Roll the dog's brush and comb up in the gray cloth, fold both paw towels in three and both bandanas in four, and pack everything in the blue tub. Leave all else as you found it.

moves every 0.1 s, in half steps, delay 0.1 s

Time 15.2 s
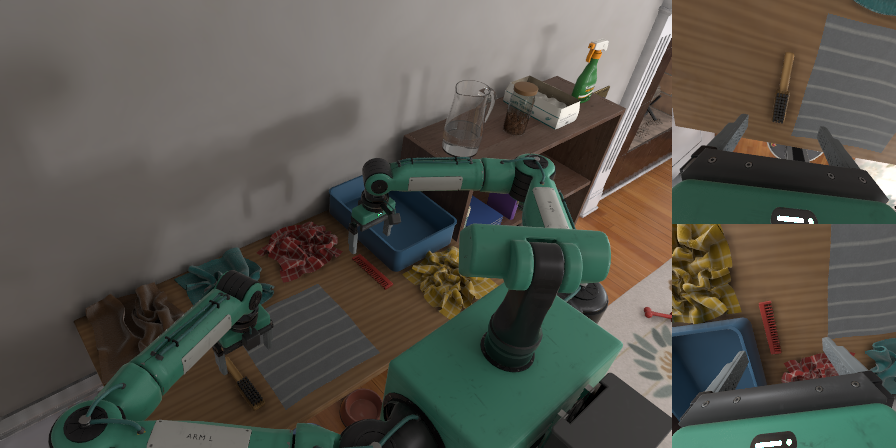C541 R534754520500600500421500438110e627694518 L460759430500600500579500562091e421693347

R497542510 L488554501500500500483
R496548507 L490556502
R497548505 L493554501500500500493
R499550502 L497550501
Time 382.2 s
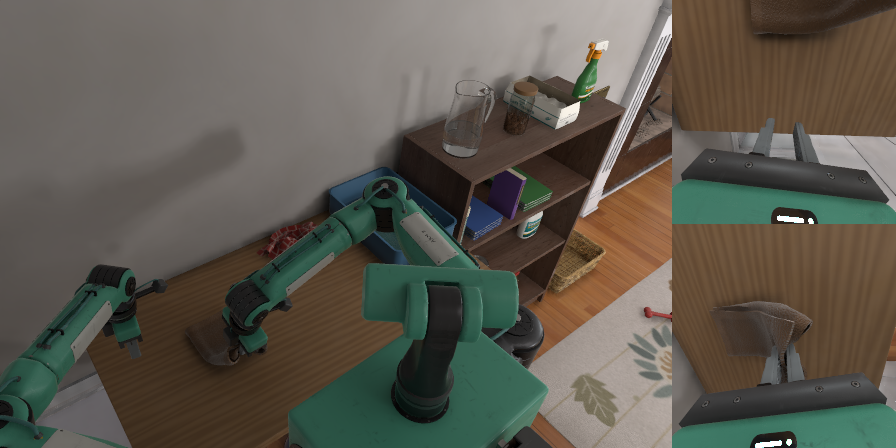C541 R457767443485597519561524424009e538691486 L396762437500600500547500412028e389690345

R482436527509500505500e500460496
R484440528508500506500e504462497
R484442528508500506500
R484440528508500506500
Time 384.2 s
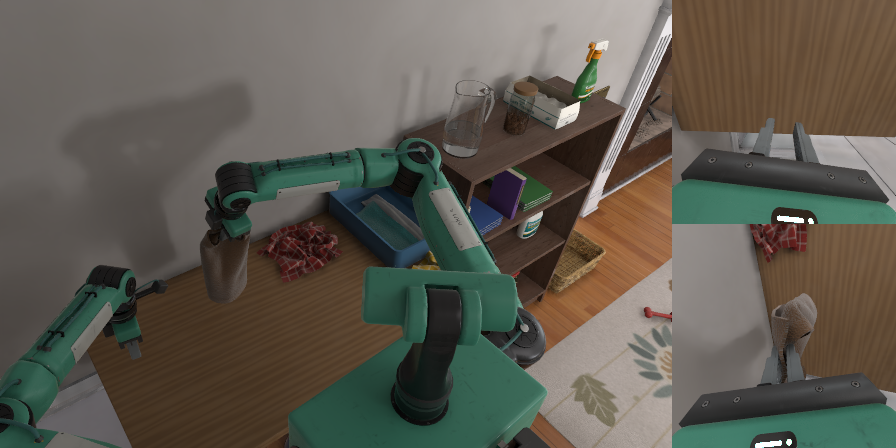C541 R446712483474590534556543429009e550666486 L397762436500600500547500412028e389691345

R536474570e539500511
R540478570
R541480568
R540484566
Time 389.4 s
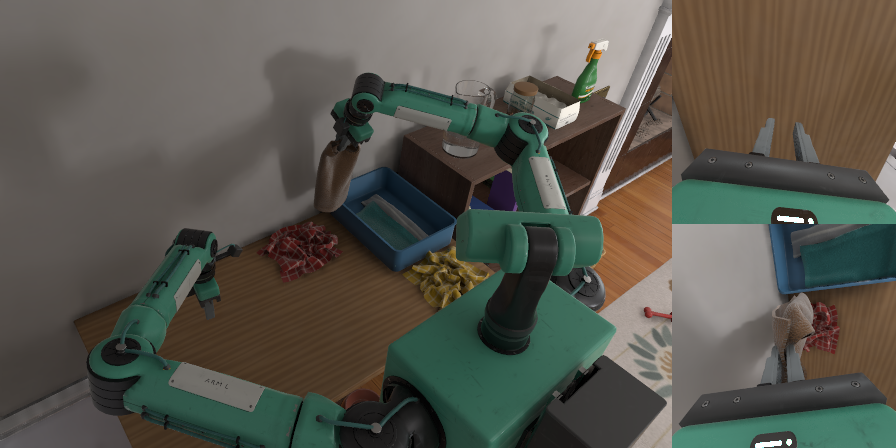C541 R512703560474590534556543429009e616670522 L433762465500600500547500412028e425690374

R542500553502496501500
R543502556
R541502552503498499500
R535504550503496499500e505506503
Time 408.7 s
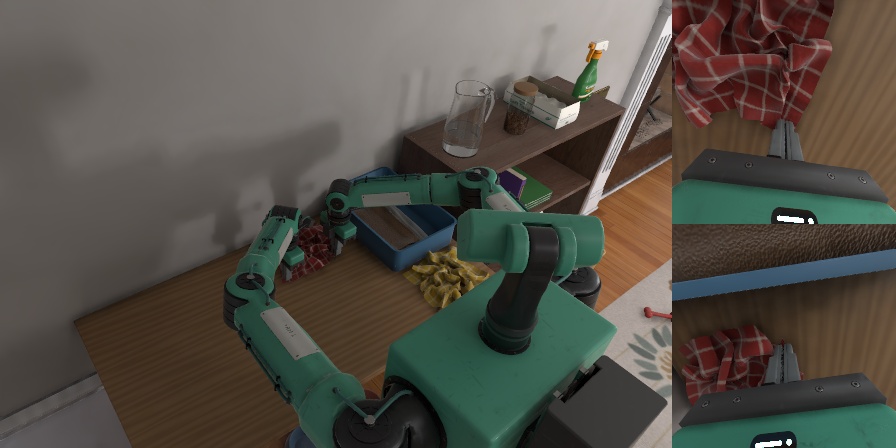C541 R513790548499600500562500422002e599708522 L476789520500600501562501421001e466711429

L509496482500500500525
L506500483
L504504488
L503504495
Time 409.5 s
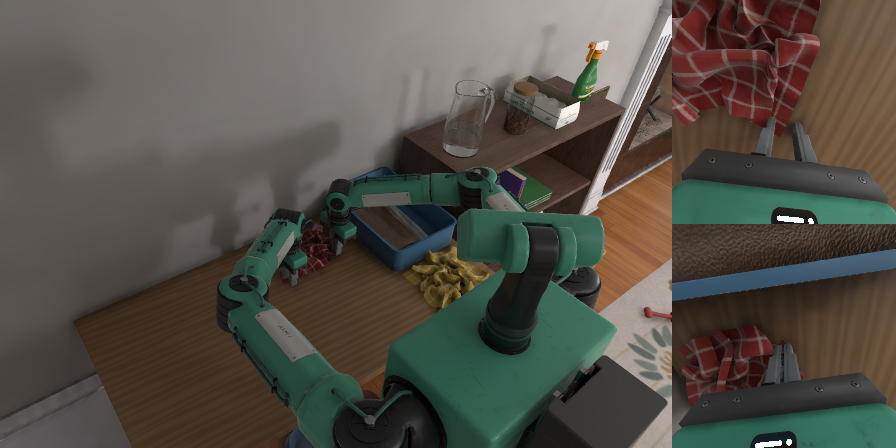C541 R513790548499600500562500422002e599708522 L478789517499600500562501422026e463710428

hold
L499500497
hold
L499500497
hold
hold
L499502497
L499504497
hold
L499506497
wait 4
L499506497498500499496
L498506499
L496506500498500499494
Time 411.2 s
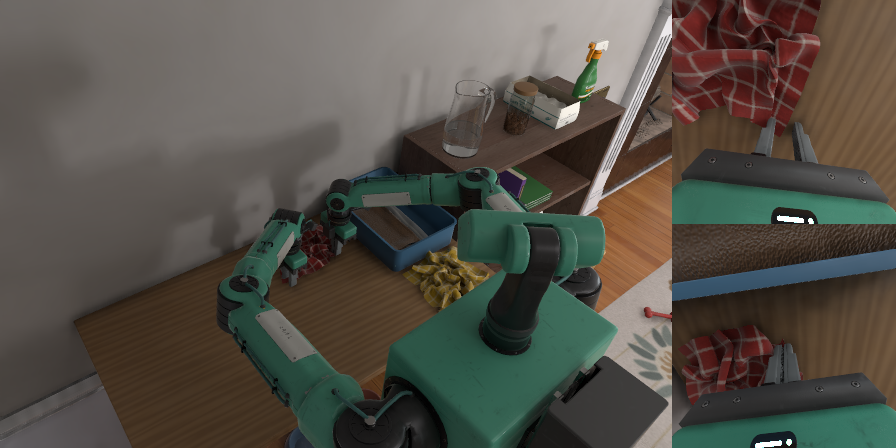C541 R513790548499600500562500422002e599708522 L478789517499600501562501422026e463710428

L496506500
L497506501500500500495
L497506501
L498506499498500499497
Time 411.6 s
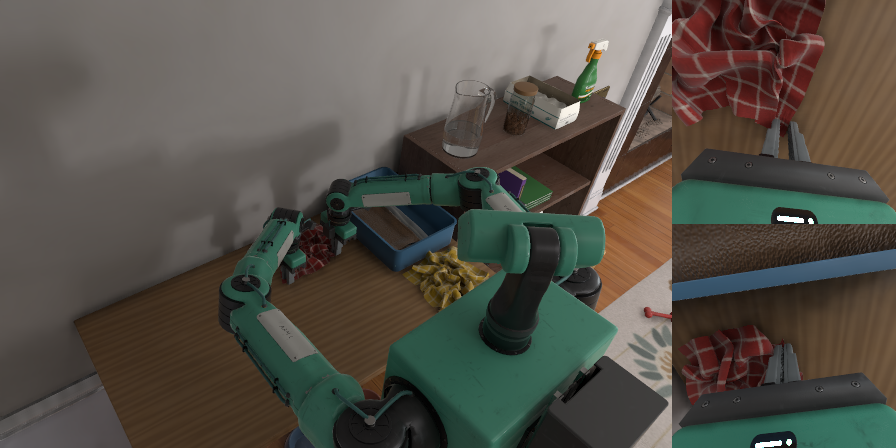C541 R513790548499600500562500422002e599708522 L477789518499600501562501422013e464711428

L496506500
L496506500500500500495
L495506502500500500495
L497506501
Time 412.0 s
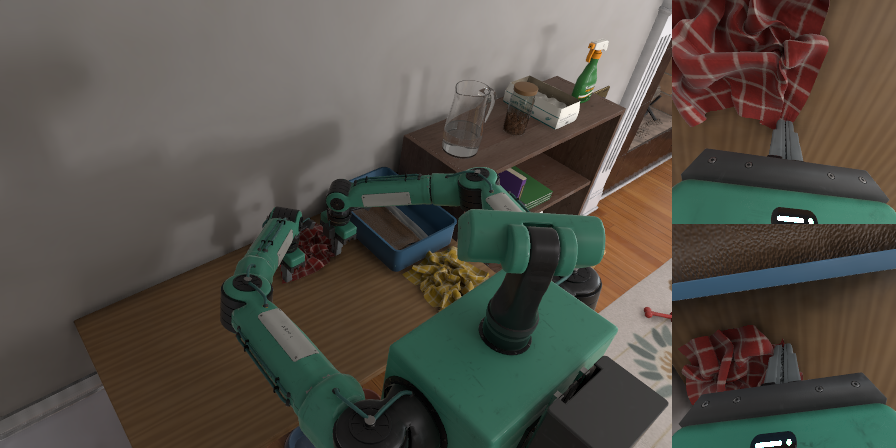C541 R513790548499600500562500422002e599708522 L476789519500600501562501422000e465711429

L497506501
hold
hold
hold
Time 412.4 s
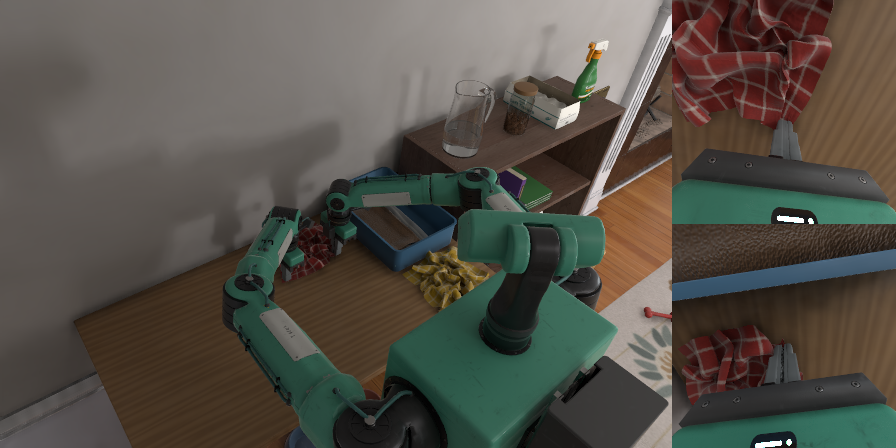C541 R513790548499600500562500422002e599708522 L476789519500600500562500422000e466711429

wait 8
L499498497
L500498496
L503496495502500501500
L504492493504500502519
L505494491504500502500
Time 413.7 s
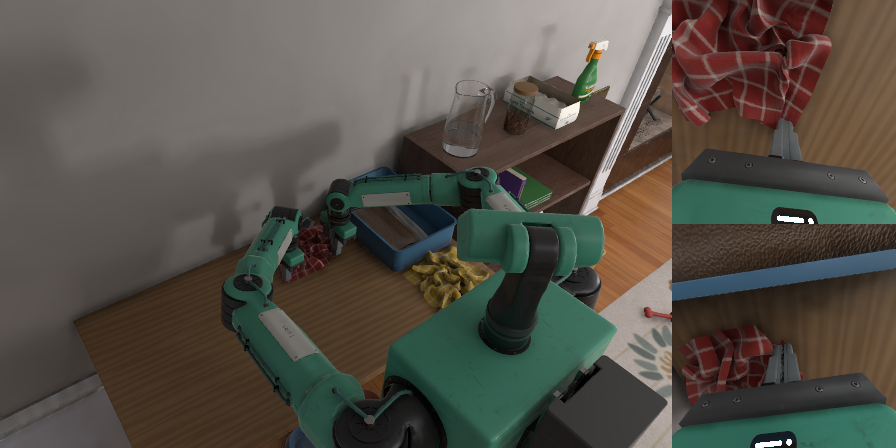C541 R513790548499600500562500422002e599708522 L476789519499600500562501422000e465711429

L506498488504500502517
L508500488504500502500
L505502491504500502500
L500504496
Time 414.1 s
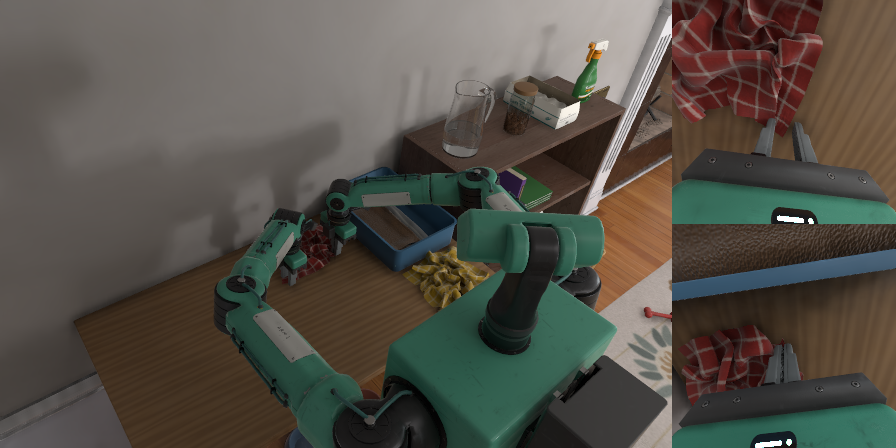C541 R513790548499600500562500422002e599708522 L478789517498600503562504422026e462710427

hold
L501500498
hold
hold
hold
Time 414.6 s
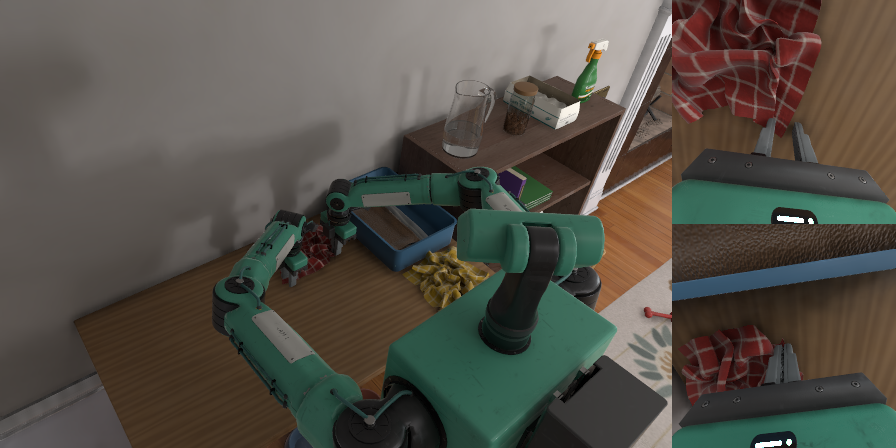C541 R513790548499600500562500422002e599708522 L478789517497600504562505422026e461710426

L499502497
L499504497
L499506497
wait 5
L499508497500500500496
L498506499
L497506501500500500493
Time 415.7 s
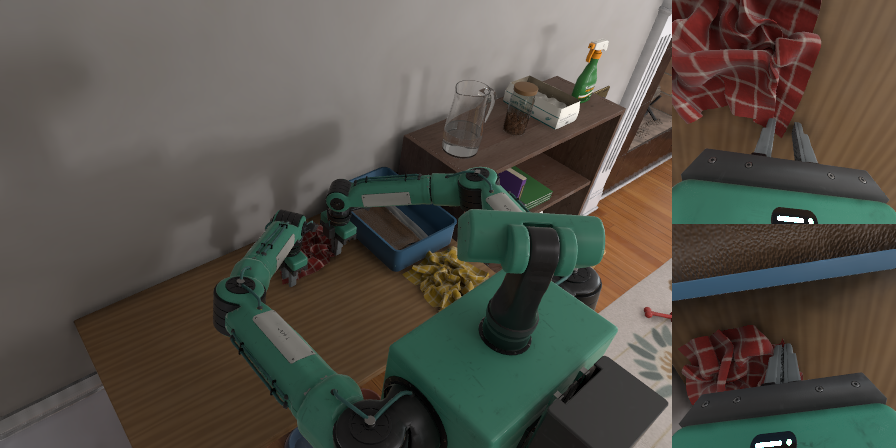C541 R513790548499600500562500422002e599708522 L478789517497600504562504422022e462710426

L496506503
L496506503500500500494
L495506502
L496506500500500500497
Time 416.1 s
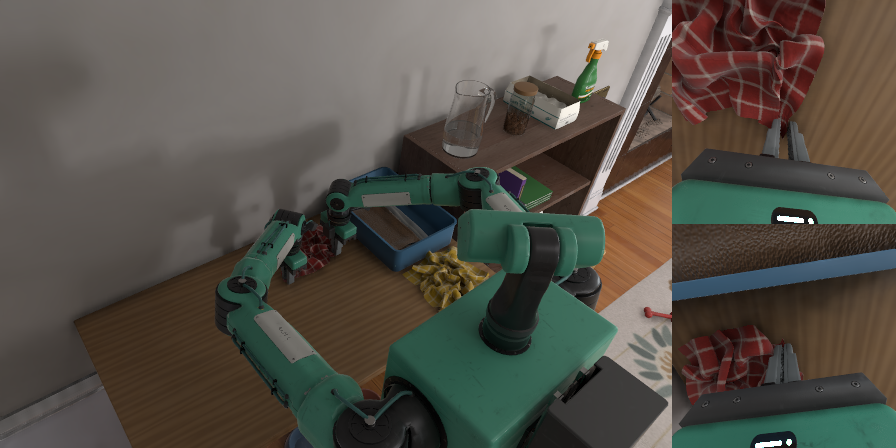C541 R513790548499600500562500422002e599708522 L477789518497600504562505422012e462711427

L496506500
L496506500500500500495
L495506502
L496508503
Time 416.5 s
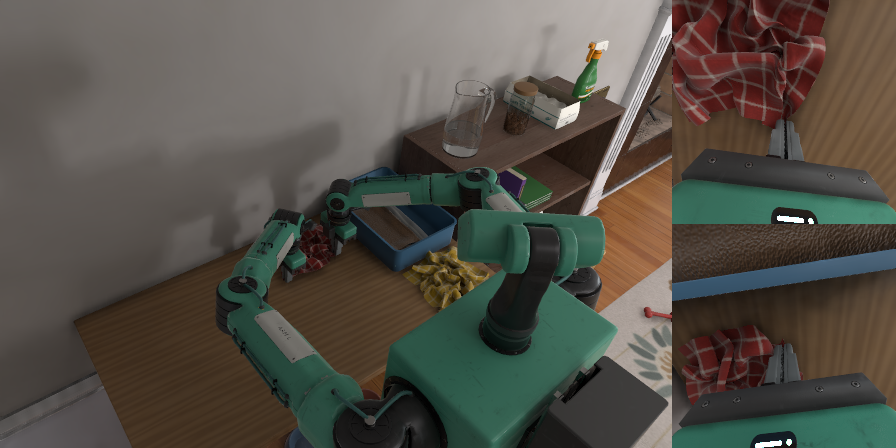C541 R513790548499600500562500422002e599708522 L476789519497600504562505422002e463711427

L497506501
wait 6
R499498497500500500500
hold
hold
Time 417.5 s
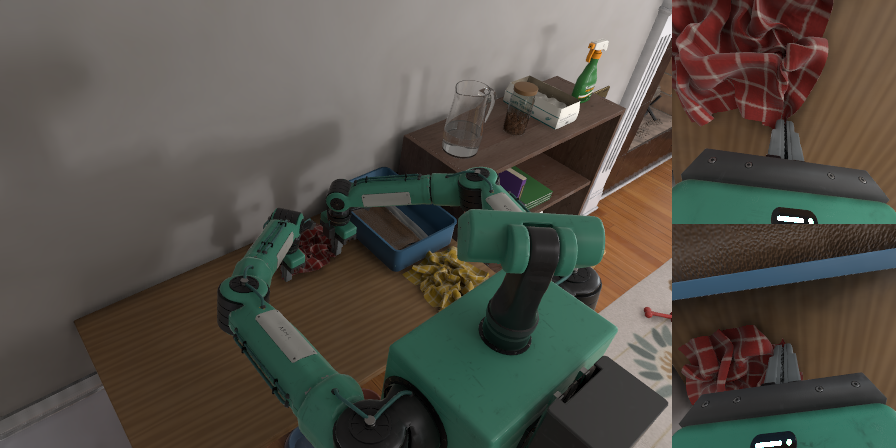C541 R513790548499600500562500422002e599708522 L476789519497600504562505422002e463711428

hold
hold
R500500500500500500507
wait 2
R499500497500500500497
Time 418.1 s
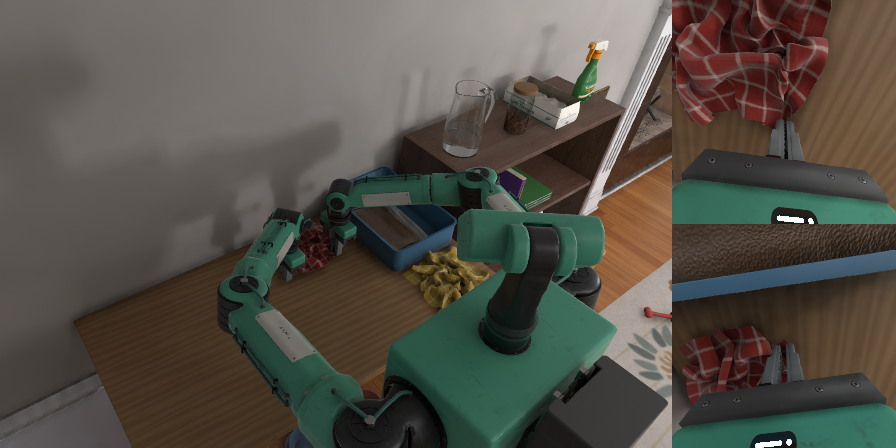C541 R513790548499600500562500422008e599708522 L476789519497600504562505422002e463711428

hold
R501498498500500500505
hold
hold
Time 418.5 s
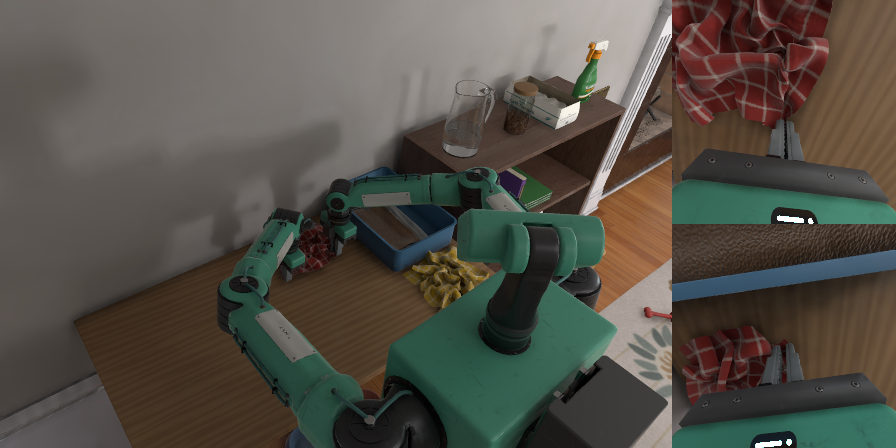C541 R513790548499600499562500422008e599708522 L476789519497600504562505422002e463711428

R499500497
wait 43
R499498497500500500495
hold
hold
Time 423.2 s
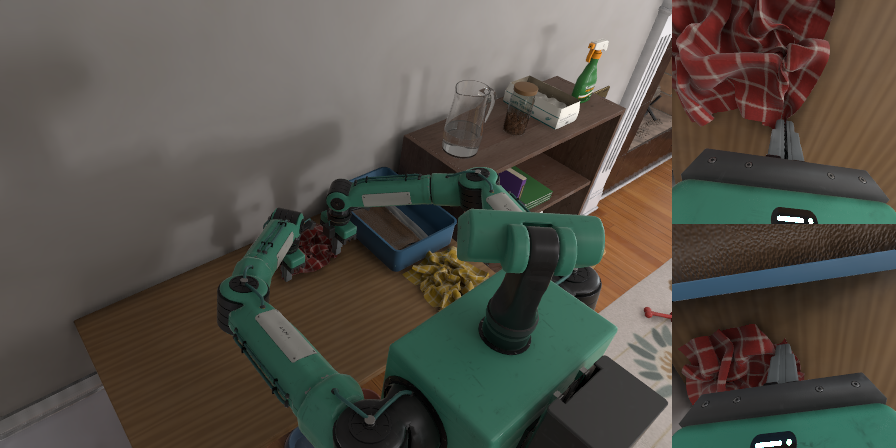C541 R513790548499600500562500422000e599708523 L476789519497600504562505422002e463711428

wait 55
R498500499501500498500
hold
hold
R499498497
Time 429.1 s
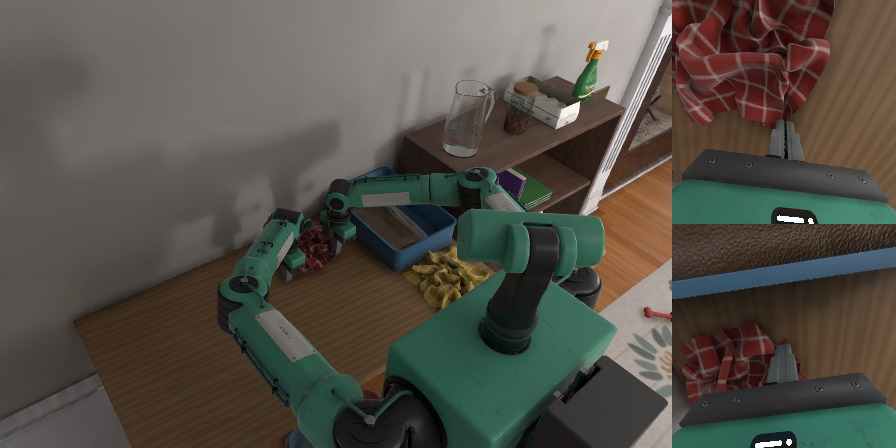C541 R513790548500600500562500422000e599708522 L476789519497600504562505422002e463711428

hold
R501498498502500501500
R502494496504500502500
R505490494504500502518
R508492488504500502500
R509496487504500502513
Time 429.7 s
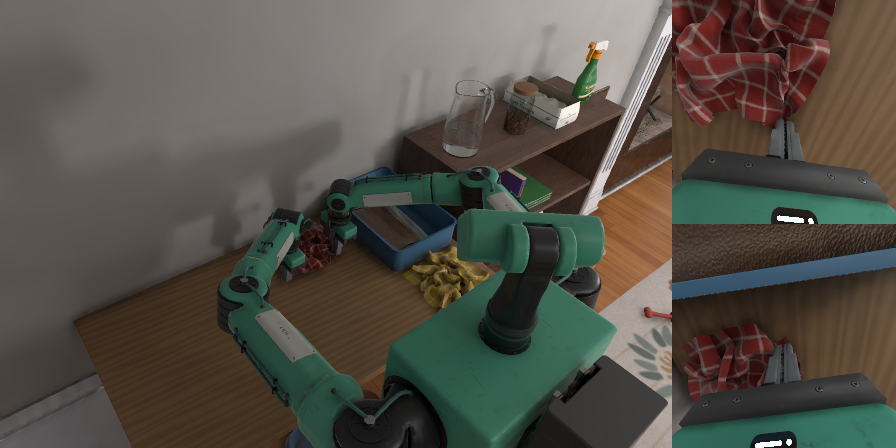C541 R514789547499600502562502422013e600708523 L476789519497600504562505422002e463711428

R507500486
R505502489502500501500
R503504495
R500504496
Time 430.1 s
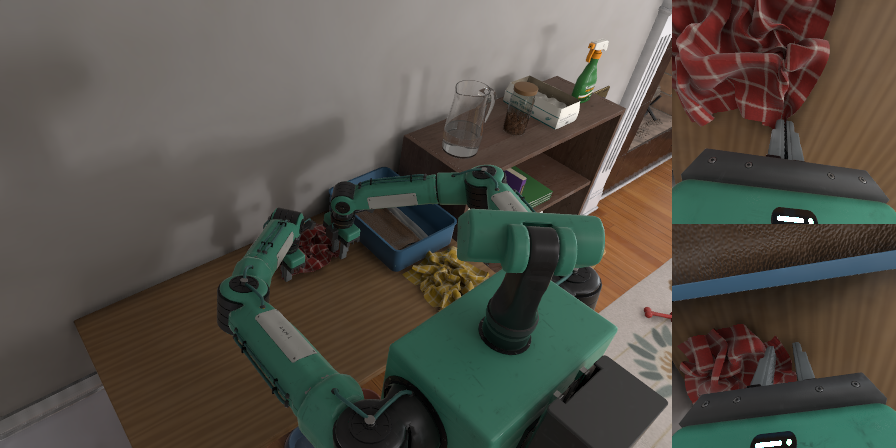C541 R515789545498600503562504422026e603707523 L476789519497600504562505422002e463711428

R499502497
hold
hold
R498500499
R497502501
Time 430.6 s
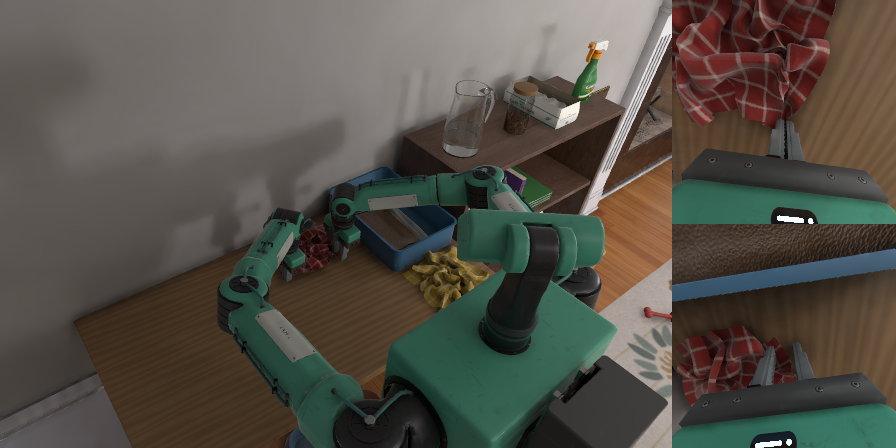C541 R515790545497600504562504422026e603708523 L476789519497600504562505422002e463711428

R496504503
R497506501
hold
hold
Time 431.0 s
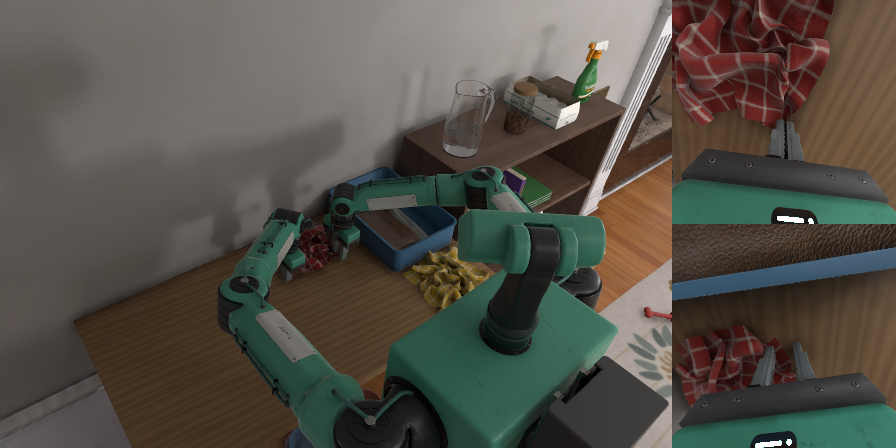C541 R515791545498600503562504422027e603708523 L476789519497600505562505422002e463711428

hold
hold
R497504501501500503496
R496504503
R495504504502500501495
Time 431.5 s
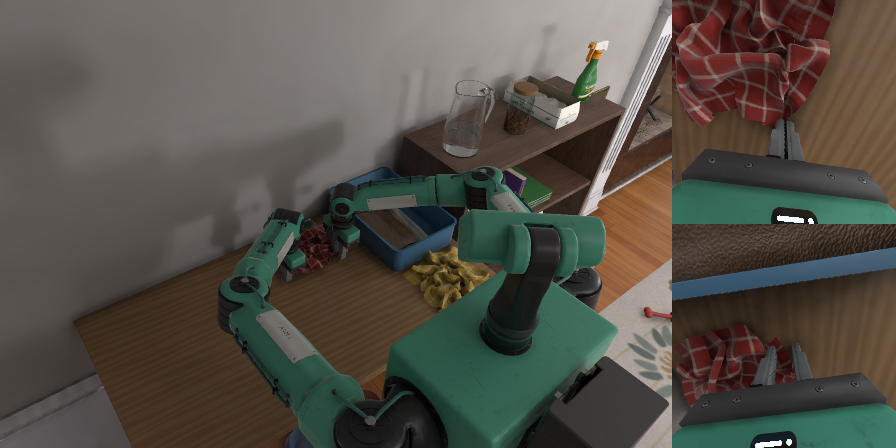C541 R515791545497600503562504422023e603708523 L476789519497600505562505422002e463711428

R495504506
R495504504502500501496
R495504504
R496504503500500500495
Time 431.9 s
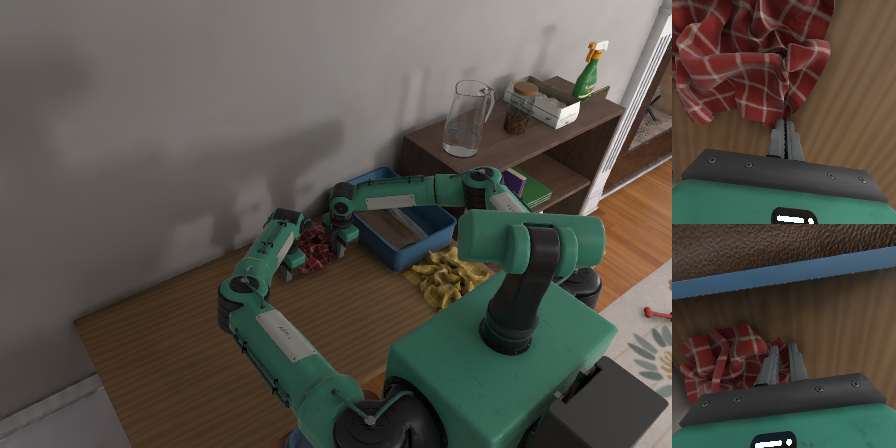C541 R514791546498600503562504422015e602708523 L476789519497600504562505422002e463711428

R496504503
R496506503500500500495
R495506504
R496506503
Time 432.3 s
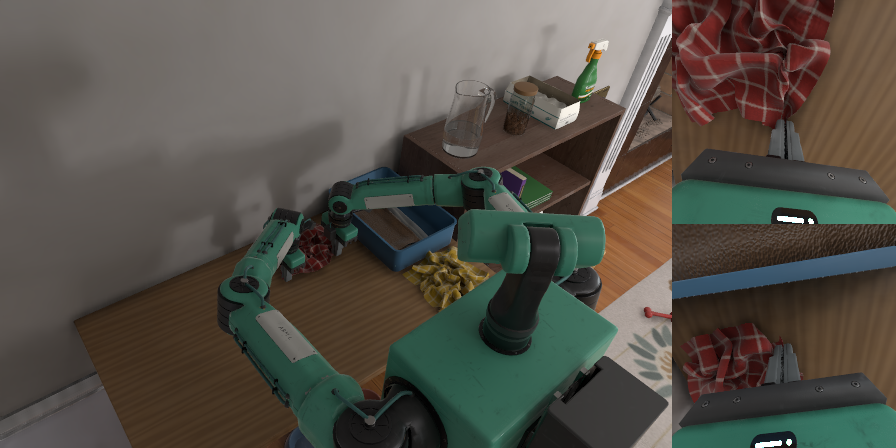C541 R514791547497600503562504422002e601708523 L476789519497600504562505422002e463711428

R497504501
hold
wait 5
R500494500502500501500 L500496496
R500478500 L500480496499500502500
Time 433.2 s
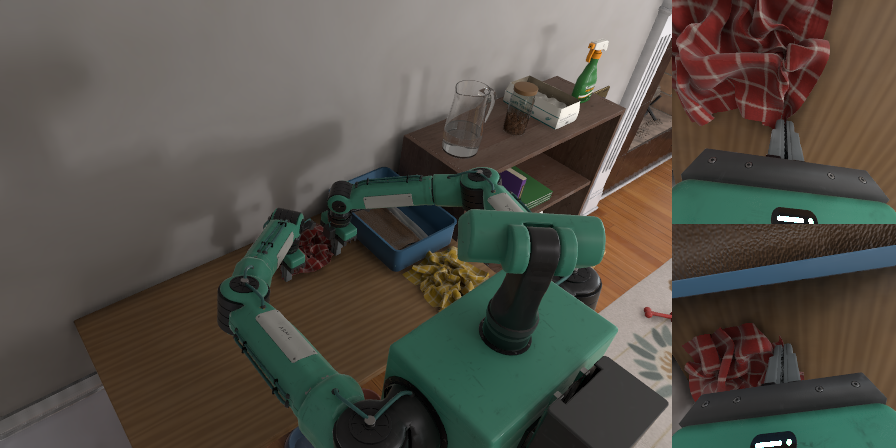C541 R513791548497600503562504422002e600709523 L476789519497600504562505422002e463711428

R499456497503500504500 L498458495501500503500
R500436496504500505500 L499440493504500502500
R503430495504500505500 L497432489504500502500
R502432496505502503500 L497434489503500504500e485462490
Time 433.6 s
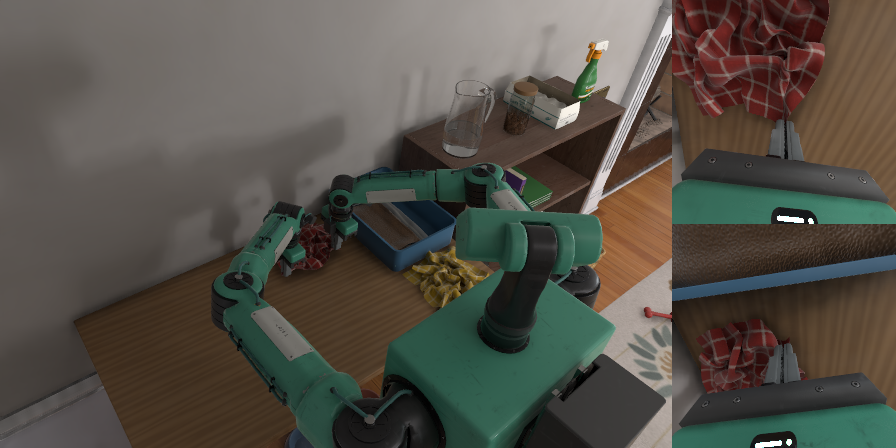C541 R513783548495600505562507422002e603705524 L476782519496600505562507422002e461707426

R499436497505502503500e508468502 L493436492504500505500e485462490
R497436496506500505500e505466503 L491436491505500503500e482464486
R495434493506500505500 L489434487505500503500e480464485
R494436490505500503500 L487436486504500505500e485464486
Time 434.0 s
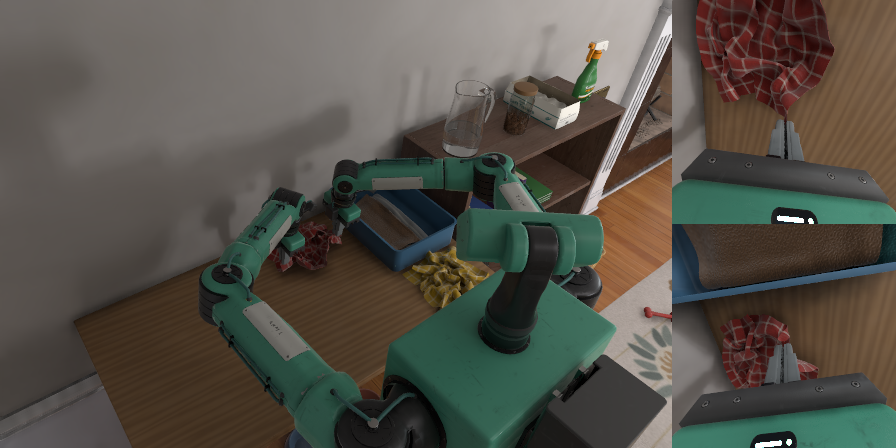C541 R513769548492599509561512422002e607698525 L474768518493599508561511422002e456698423

R493434492505500503500 L485436486506500505500
R493436492506500505500 L482436486507500504500
R492436489506500505500e498468499 L480436485505500503500
R490436488507500504500 L481438484504500505500
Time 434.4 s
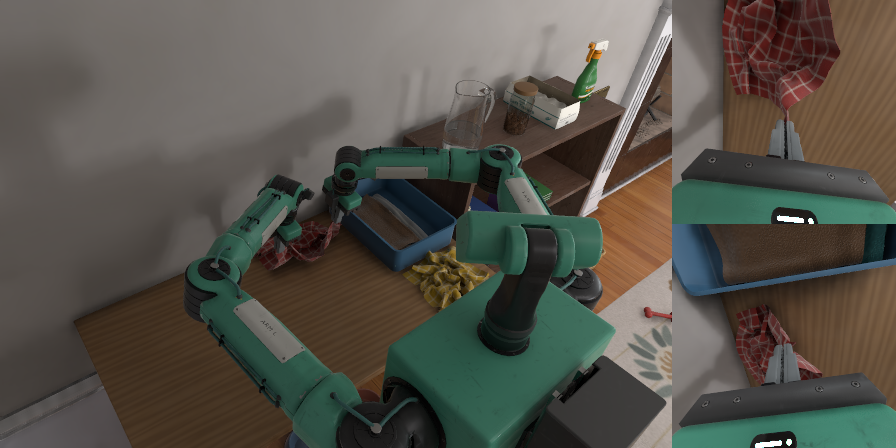C541 R511756547489599513561517423002e609692525 L471755515490599513561517423002e451690419

R489438487505500503500 L482438482504500505500
R489440487504500505500 L480440483504500505500
R486438488504500505500 L480438483505500503500
R487438486505500503500 L479440480505500503500
